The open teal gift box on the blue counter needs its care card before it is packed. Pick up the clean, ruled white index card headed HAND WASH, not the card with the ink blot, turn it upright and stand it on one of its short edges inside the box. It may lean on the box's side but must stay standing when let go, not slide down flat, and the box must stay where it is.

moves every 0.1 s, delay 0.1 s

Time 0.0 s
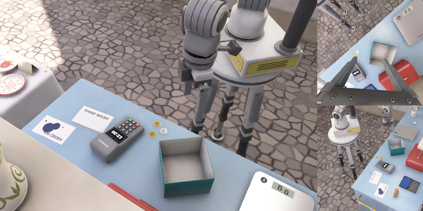C550 R522631361500600500522500402080e565536428

hold
R494502503500502500500
R483505507500505500500
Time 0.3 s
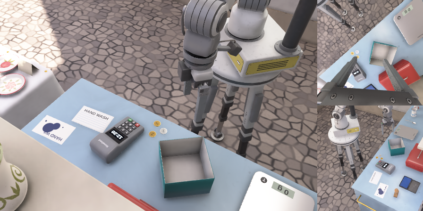C550 R521631361500600500522500402080e565536428

R470509512500508500500
R460513516500511500500
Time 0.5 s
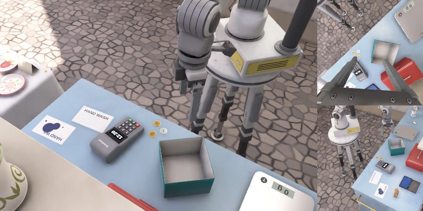C550 R517632363500600500518500402080e564536428

R453516519500513500500
R450519520500513500500
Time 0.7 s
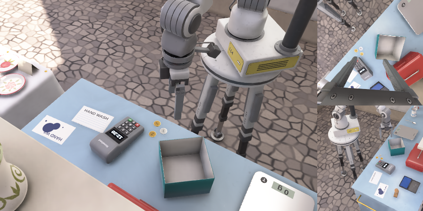C550 R509635367500600500509500400080e561537427

R448521521500513500500
R450523520500513500500
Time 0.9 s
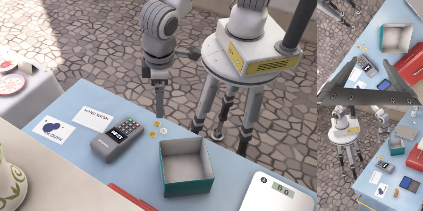C550 R498639371500600500500500400080e556540425

R451525520500512501500
R452527520500512501500
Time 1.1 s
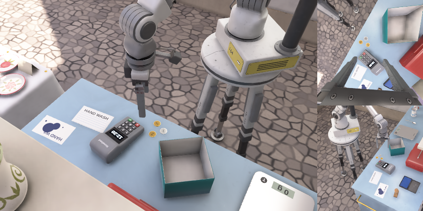C550 R488644375501600500491500400080e550544424

R453531519500512501500
R455534518500512500500
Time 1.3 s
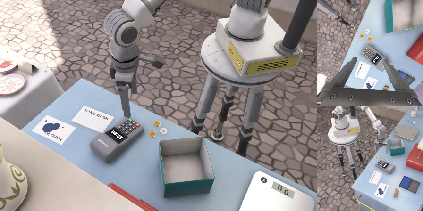C550 R478649379500600500482500402080e544548423

R458538517500512500500
R462541515500512501500
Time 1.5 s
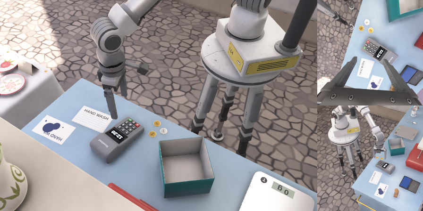C550 R469657383501600501474501403080e537554421

R470544512500511501500
R477543509499509501500
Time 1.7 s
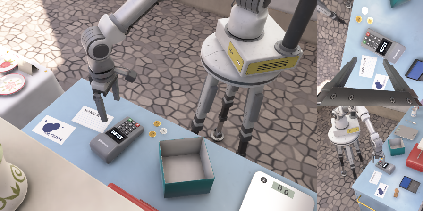C550 R461666386500600501466501406080e530560420

R486535506499506500500
R492527503500504500500
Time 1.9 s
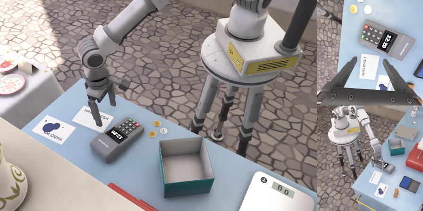C550 R457674388500600500460500408080e525567419

R496517501
hold
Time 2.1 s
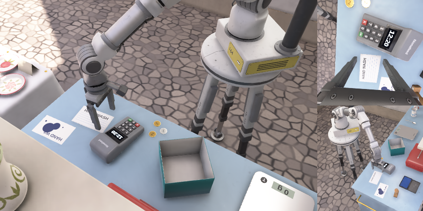C550 R456679389501600501458501409080e523571419

hold
hold
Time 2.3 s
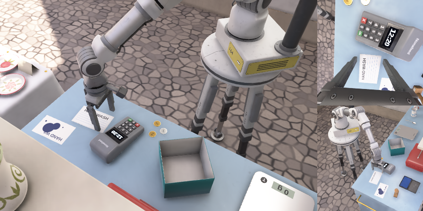C550 R456680389500600500458500409080e522572419

R500501500
R499505500
R498510500
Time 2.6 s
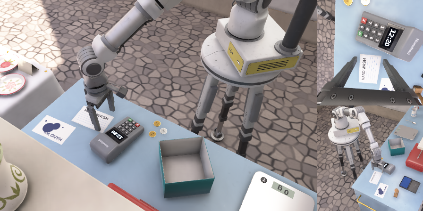C550 R456680389500600500458500409080e522572419

R498513499499501500500
R499513499
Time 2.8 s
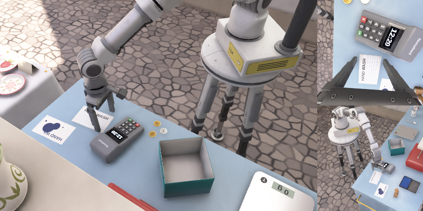C550 R455682389500600500458501409080e522574418

R499510500500500501500
R499507501
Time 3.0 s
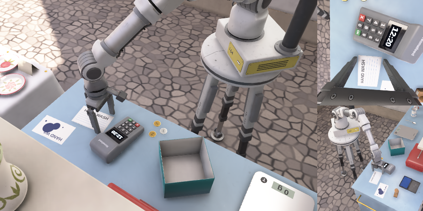C550 R455685388500600500457500410080e521575418

R500504501
hold
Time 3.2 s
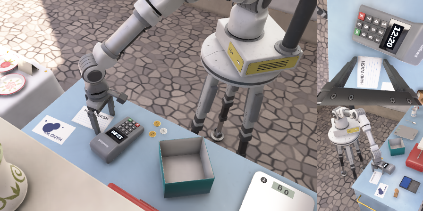C550 R455686388500600500458500409080e521576418

hold
R500501500500500500497
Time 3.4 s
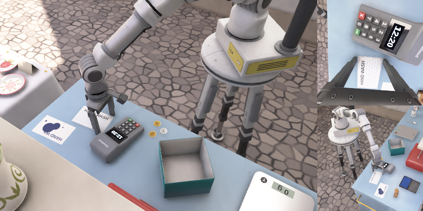C550 R455687389500600500458500409080e521576418

hold
R500501500500500500497
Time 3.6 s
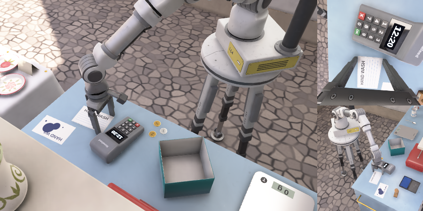C550 R455687389500600500458500409077e521576418

hold
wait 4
R500490499499501499500
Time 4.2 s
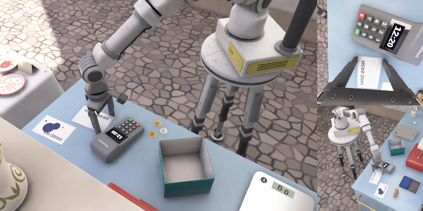C550 R455687389500600500458500409075e521576418

R502477498499502498500
R504462495497504495500
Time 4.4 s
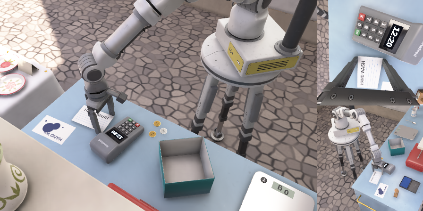C550 R455684388500600499457500410075e521576418

R507455491496506493500
R511450486495509490500
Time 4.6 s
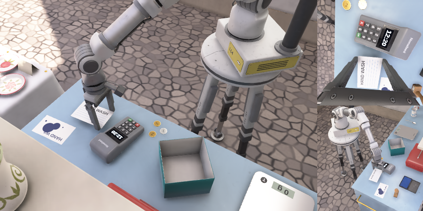C550 R456676387504600497454499411075e521572420

R517450481493511488500
R520453476491512486500
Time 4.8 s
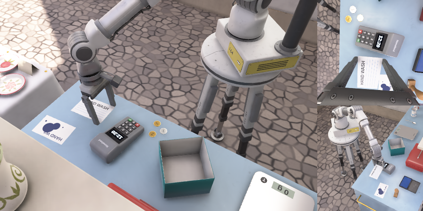C550 R459665384511599493448500415075e522569422

R523458473490513485500
R525463470490513486500e503491505
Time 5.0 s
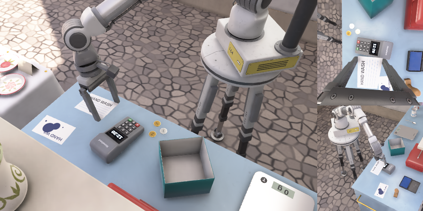C550 R463656379520597485441499420075e522566424

R527467469489513487500e506488505
R528472469488513487500e507486507
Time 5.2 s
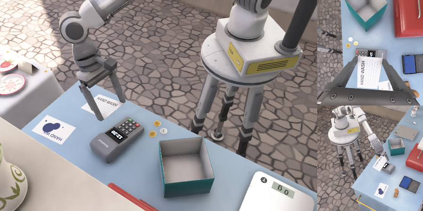C550 R468649372527593476433500426075e523564426

R529476469487514487500
R530479468486514488500
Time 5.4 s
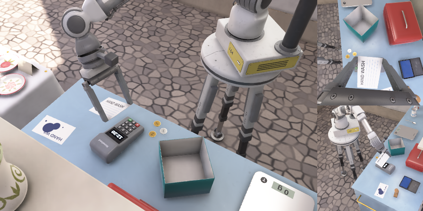C550 R474643366532588465426500432075e524561427

R531482469486513489500
R532485470485513490500
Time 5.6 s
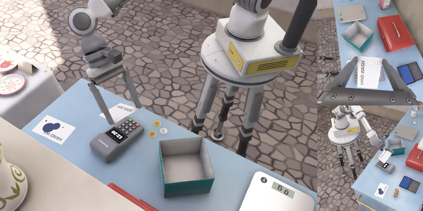C550 R480639359535581453420500440075e526557429

R532487470485513490500
R534489470485513491500
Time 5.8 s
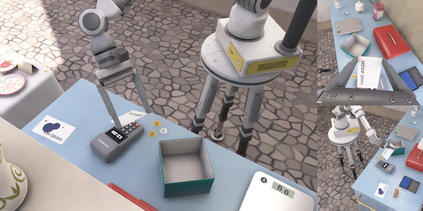C550 R487636353535573442415500448075e529553431

R535491471484513492500
R535493474484513493500
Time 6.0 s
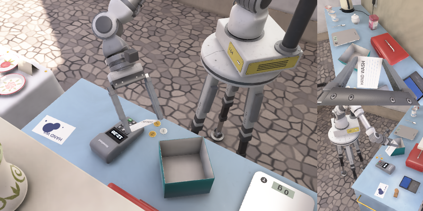C550 R494634347534564431410500456075e531550433

R535494475484514493500
R535495476484513494500e508491505
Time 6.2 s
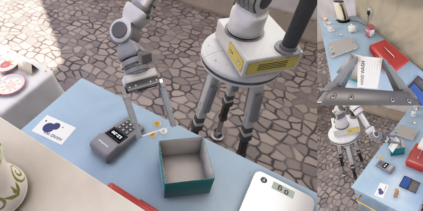C550 R501632342530554421406500465075e533547436

R536496478483513495500e507494502
R531496482484512496500
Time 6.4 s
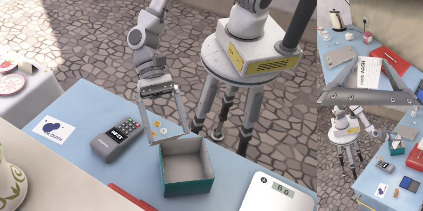C550 R509631337524543413404500474075e535545437

R526497485487511497500
R519497489490508498500
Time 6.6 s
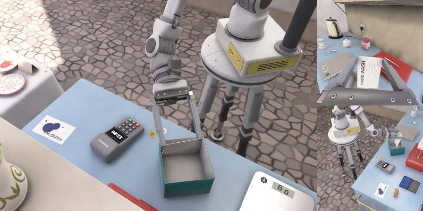C550 R515631333517533407402500482075e536544437

R514498492492506499500
R506499496
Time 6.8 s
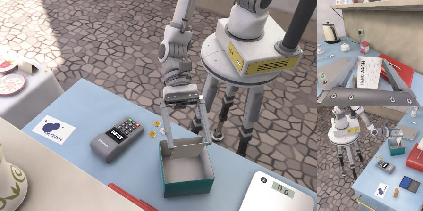C550 R519630331512527405401500487075e536544436

hold
hold
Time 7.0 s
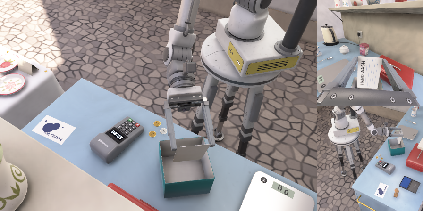C550 R520630330511525404401500489075e537545435

hold
R500509497
R501519494
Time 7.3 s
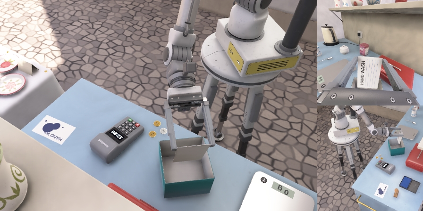C550 R520630330511525404401500489075e537545435

R501531491
R501536490
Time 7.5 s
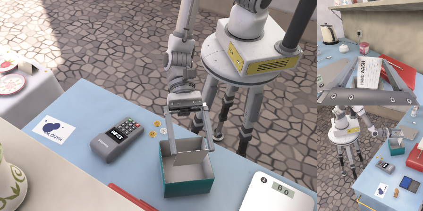C550 R520635329511525404401500489075e535547433

R501540491
R501540493
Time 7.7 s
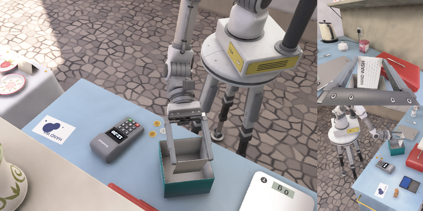C550 R520643326511525404401500489075e531552429

R501533496
R500526498
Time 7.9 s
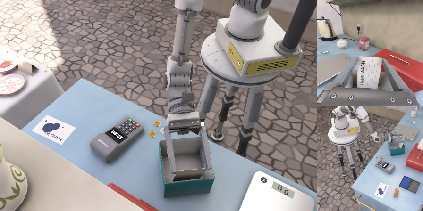C550 R520651325511524404401500489075e528558425

R500517499
R500510500
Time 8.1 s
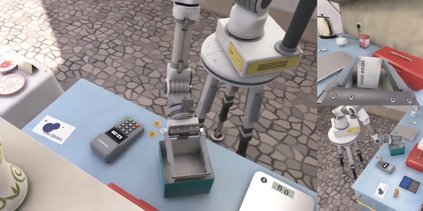C550 R520656325511524404401500489075e526563422

R501504500
hold
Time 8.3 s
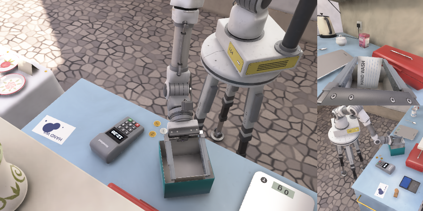C550 R520657325511524404401500489075e525565422

hold
R500500500
R500500500500500500504
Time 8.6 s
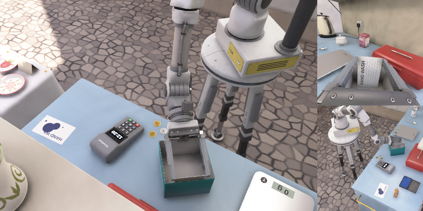C550 R520658325511524404401500489075e525565421

hold
hold
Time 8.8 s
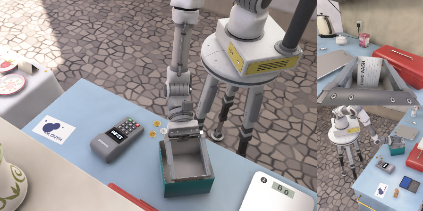C550 R520657325511524404401500489079e525565421

hold
R500499501
R499496507
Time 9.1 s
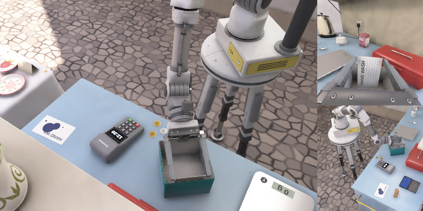C550 R520657325511524404401500489079e525565421

R498490515
R497478523
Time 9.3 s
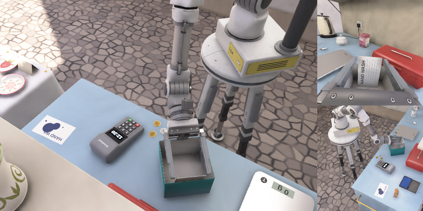C550 R520657327511525404401500489079e525564422

R496467528
R497462527
